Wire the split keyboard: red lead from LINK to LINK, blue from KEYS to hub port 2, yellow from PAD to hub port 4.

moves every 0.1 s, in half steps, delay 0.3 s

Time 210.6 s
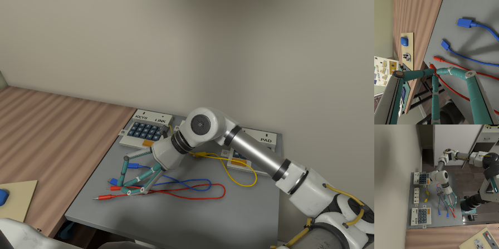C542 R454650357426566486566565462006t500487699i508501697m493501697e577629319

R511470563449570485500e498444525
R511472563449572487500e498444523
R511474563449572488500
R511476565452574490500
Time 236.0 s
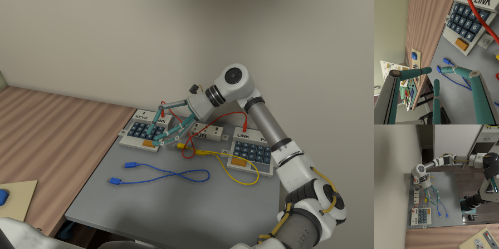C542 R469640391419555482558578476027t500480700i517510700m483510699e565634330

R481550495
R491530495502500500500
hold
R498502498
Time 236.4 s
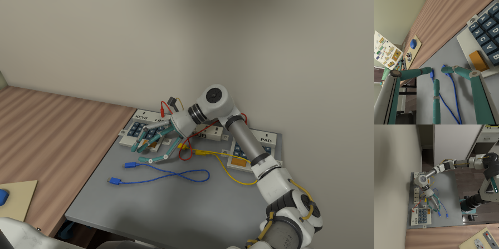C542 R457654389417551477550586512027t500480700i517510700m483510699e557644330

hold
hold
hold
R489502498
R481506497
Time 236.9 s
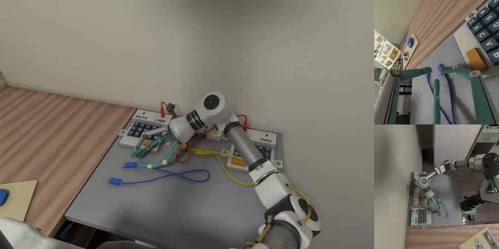C542 R457658389417551478550586513027t500480700i517510700m483510699e556646328

R475516496
R475524496
R481528497
R489526498
R496516499
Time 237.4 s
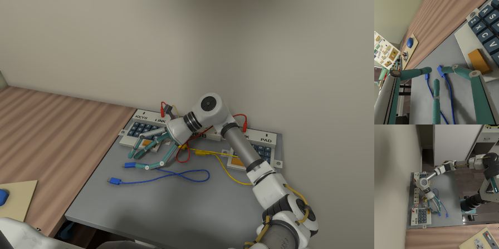C542 R454660388417551478550586513027t500480700i517510700m483510699e555646329

R498510498
hold
Ri500503500m500502501
Rm500503501
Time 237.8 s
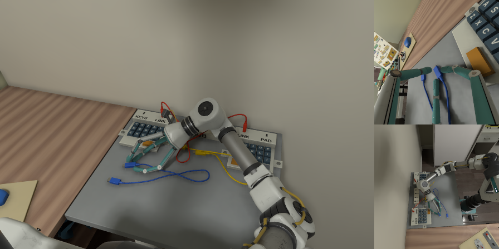C542 R452664388417551478550586513026t500480700i517508699m483509699e554648328

Ri500504500m500504501
Ri501505500
R498504498500498500500t500505500i496500501m504500501
Ri491497497m509497497
Rt500505500m508498497
R498500498t500503500i496500499m503501499
Ri496501499m504500499
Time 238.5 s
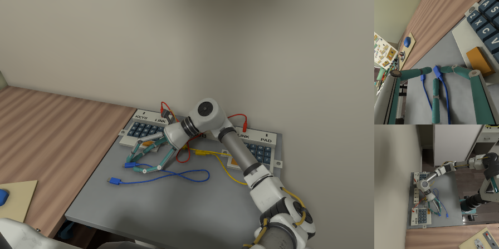C542 R452664388417552478550586514024t500481700i517507699m484507699e554648328

Rm505500499
Ri495500499
hold
hold
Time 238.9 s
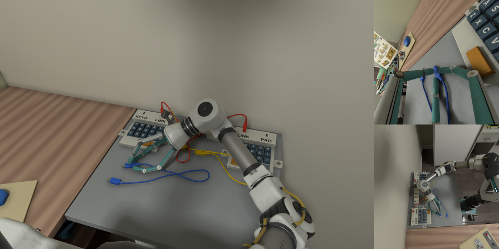C542 R452664388417552478550586514015t500487700i513505698m487505698e554648328

hold
R498494498m506499499
R498488498m507499498
R498478500m507498498
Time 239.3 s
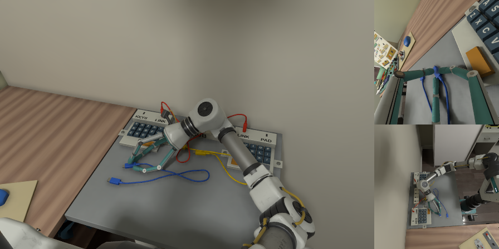C542 R452664388417552477550586514014t500487700i513505698m487505698e554648328

R498474498i494499498
R498478498i493498498
Ri492498498
hold
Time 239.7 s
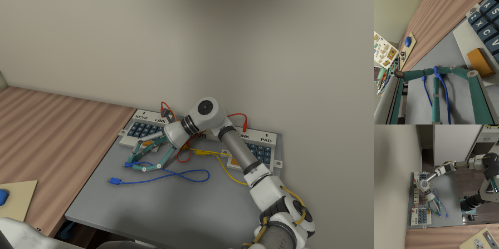C542 R453662388417552477550586514014t500487700i513505699m488505698e554648329

hold
Ri485494496m514495497
Ri483494493m517493493
hold
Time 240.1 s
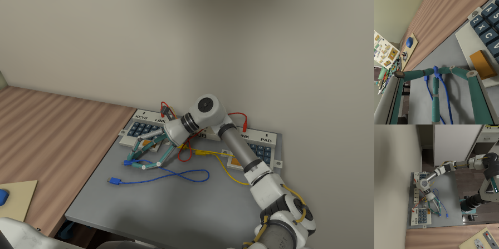C542 R453661388417552477550586514014t500487700i512504698m488505698e554647329

Ri484498494m517496493
Ri484500495m516499495
Rm516499495
hold
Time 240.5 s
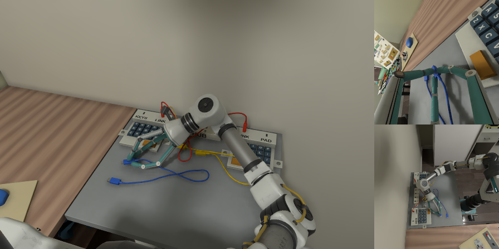C542 R453661388417552477550586514012t500487700i512500698m488501697e554647329

hold
hold
Ri481496493m519496493
Ri481497493
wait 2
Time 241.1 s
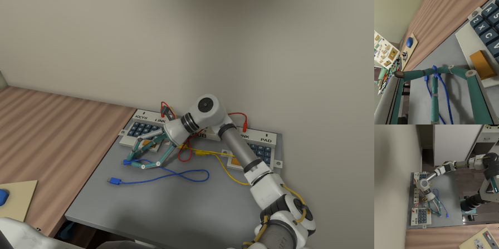C542 R453661388417552477550586514012t500487700i512501698m488501697e554647329

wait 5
R496484501491508495500
R496472503480518489500
R493460509469528483500
R493458516460534481500
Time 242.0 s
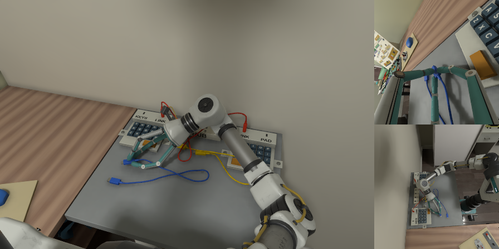C542 R453661388417552477550586513011t500487700i512501698m489501697e554647329

R490458524452542478500
R487458531445550475500
R486462535441556474500
R486466537441560474500
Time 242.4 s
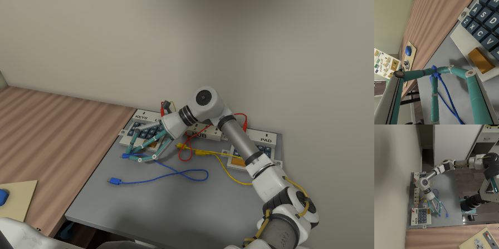C542 R452655390419555481558581488011t500487700i512501698m489501697e556643332

R486472539441562476500
R486474539441564476500
R486478539441564478500
R487480541442566480500
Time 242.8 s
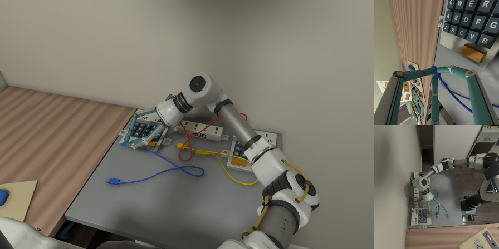C542 R450649397423562486557559443011t500487700i512501698m489501697e555634337

R489482542444568481500
R489484542446568483500
R489484542449570485500
R487486543449570485500
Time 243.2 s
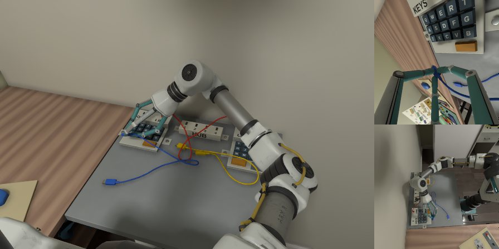C542 R449646405427568493534526409011t500487700i512501698m489501697e553626343

R489488544449572487500
R489490544449572488500
R492490546452574490500
R492492546452576490500
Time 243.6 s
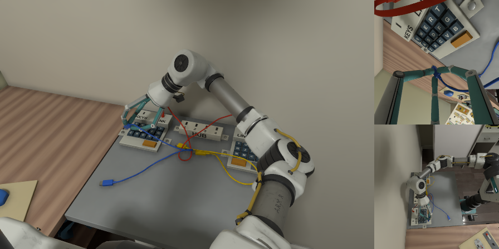C542 R448644413432574499494493400011t500487700i512501698m489501697e551618347

R492492546454576492500
R492494546456578493500
R494496548457578495500
R496498549459580497500
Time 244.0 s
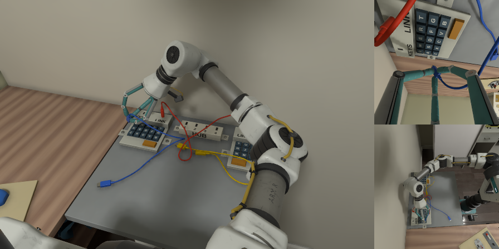C542 R447643422438579505451467419011t500487700i512501698m489501697e547611351

R499500553459580499500
R503502554461580499500
R510504555465576500500
R517508552472568501500
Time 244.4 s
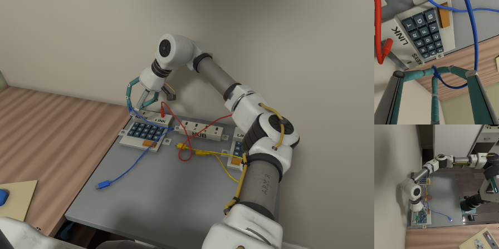C542 R447643431445582512421453461011t500487700i512500698m489501697e542605354

R526514544480548501500
R532516535488530502500
R528512522
R518508509
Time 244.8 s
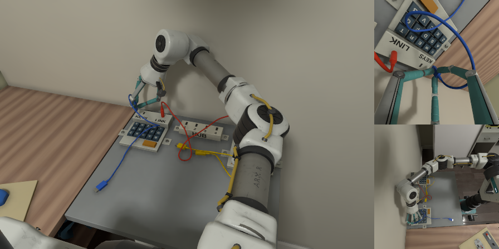C542 R449645441451585518414449509011t500487700i512501698m489501697e536600357

hold
hold
hold
hold
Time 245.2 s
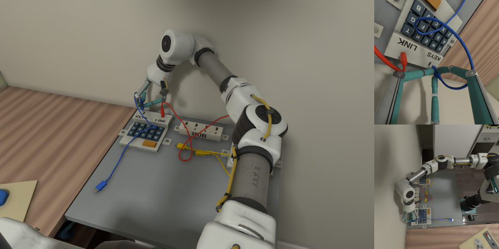C542 R454647445452586519416449518011t500487700i512501698m489501697e536600357

hold
R502506502496506503500
R504510501495512505500
R504514501495512505500
R502512502
R500510500498502500500
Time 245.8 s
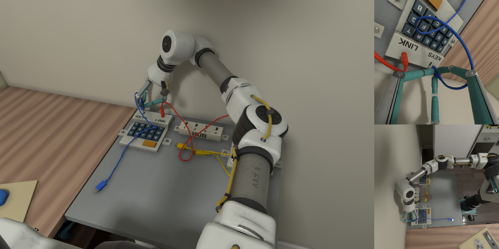C542 R454647445452586519416449519011t500487700i512501698m489501697e536601357

R498512500
R496514501
R496518501
R496518501
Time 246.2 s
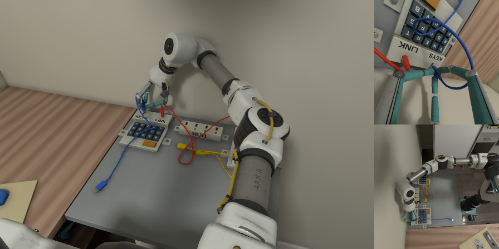C542 R455648445452585520418448524011t500487700i512501698m489501697e537602356

R496520499
R496522499500504502500
R495526497500510502500
R495528495500512502500
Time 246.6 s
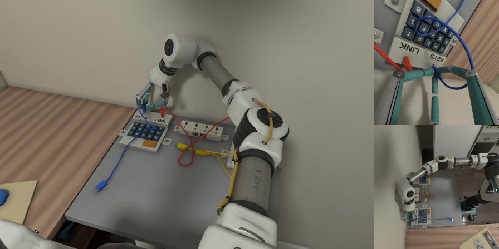C542 R455650445452585520418448525011t500487700i512501698m489501697e536602357

R495530495500512500500
R495526497500508500500
Rt500495501
R496518499t500493501
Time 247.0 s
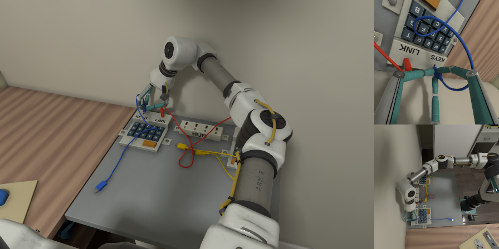C542 R455651445453585522419448528010t500489699i512501697m489501697e538603356

Rt500491501
Rt500491501
Rt500497501
hold
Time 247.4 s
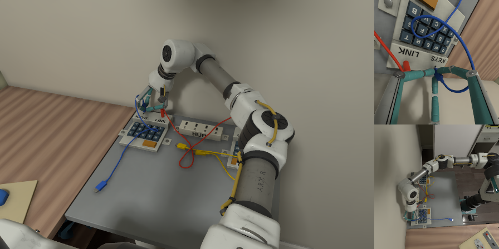C542 R455652445454586524420449531011t500488699i512502697m488502697e539603356

hold
hold
R498498498500496500500
R500490500500490500500
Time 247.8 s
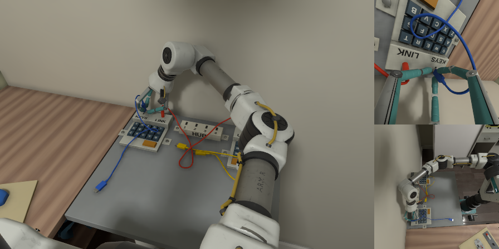C542 R455653445454585524421448532015t500481701i511502697m488502697e539604355

R500480500500486500500
R500474502500486500500
R502474502500488500500t500510498
R502482502t500515496
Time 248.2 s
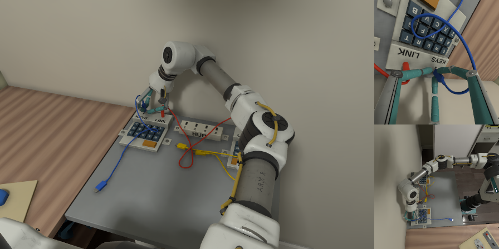C542 R455653445453585523420448530015t500481701i511501697m488501697e539604355

Rt500512497
Rt500499500
Rt500492502
Rt500487503
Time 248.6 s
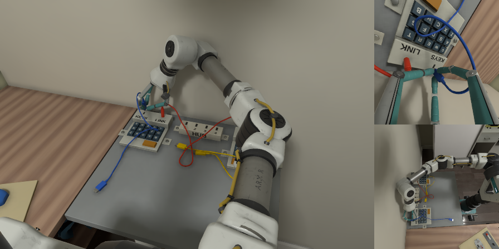C542 R456650445452585520419448526009t500490699i512501697m488501697e538602356

hold
hold
R498496502
hold
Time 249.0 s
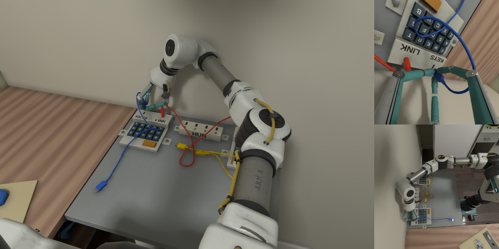C542 R456649445452585519418448525012t500485700i512501697m488501697e537602356

R496500503502504498500
R492504501501510496500
R487510498503514495500
R487510494503516495500
R489510494501512496500
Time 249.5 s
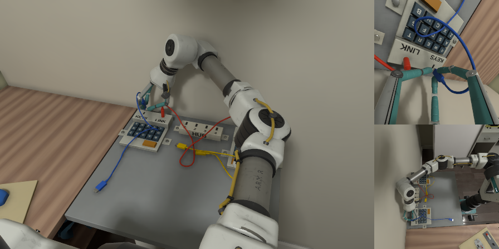C542 R456649445452585520418448525015t500481701i512501697m488501697e537602356

hold
R495500497500504498500
R495498497
hold
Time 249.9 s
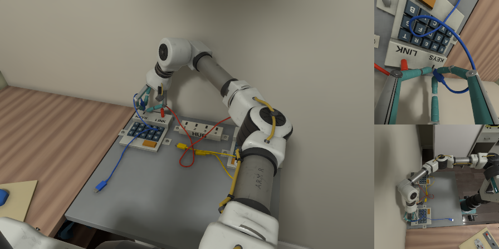C542 R454651445457587525419450532016t500480701i512501697m488501697e538601356

hold
R499500496503496504500
R501500494503492508500
R501502494
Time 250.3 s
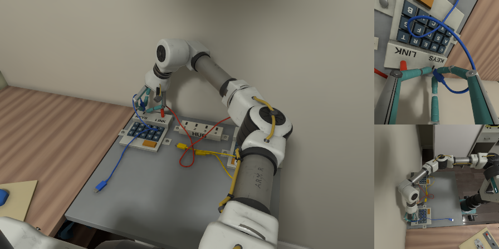C542 R454652445458587525419451533016t500479701i512501697m488501697e538601356

R499502496
R495504497
R496504499
R498506498
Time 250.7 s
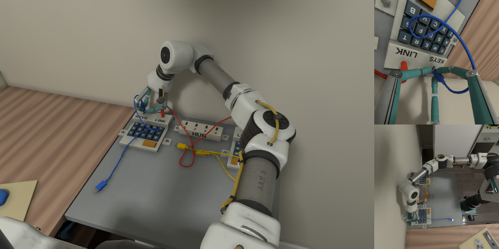C542 R454652445454585525420448530016t500479701i512501697m488501697e540603355

R498504498
hold
hold
R498500498
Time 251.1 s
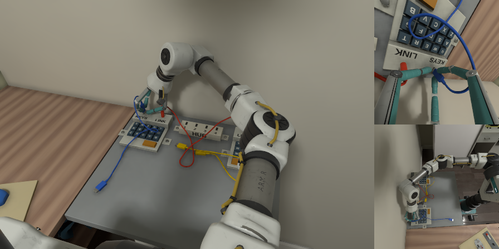C542 R454653445454585525420448530016t500479701i512501697m488501697e540604355

R498502498
R498504498
R498508498
R500512498
R500516498500502500500
R500518498500504498500
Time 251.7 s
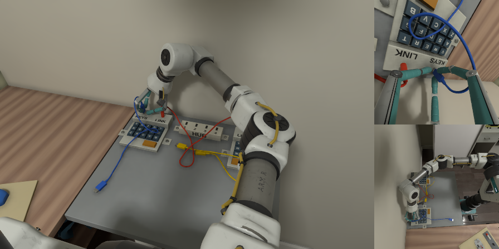C542 R454654445454585525420448530016t500479701i512501697m488501697e540604355

R500520498500504498500t500511498
Rt500515497
Rt500515496m519495493
Rt500503499m519494493
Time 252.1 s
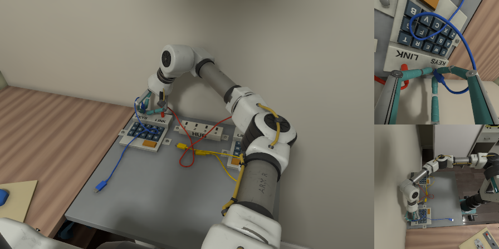C542 R454654445454585526420447530015t500482700i511501697m488502697e541605355

Rt500495501i482497494m519493493
Rt500488502m520492492
R498510498t500493502
Rt500497501
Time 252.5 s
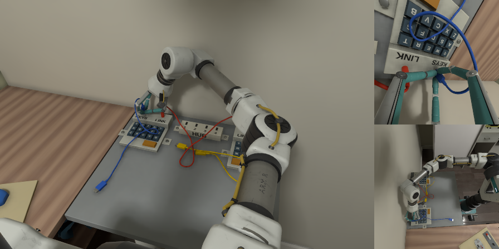C542 R455656445454585526421448531007t500494698i511502697m488503697e541605355

R500512500498502498500t500497501
R500514500t500496502
R500516500t500495502
Rt500493502m520494492
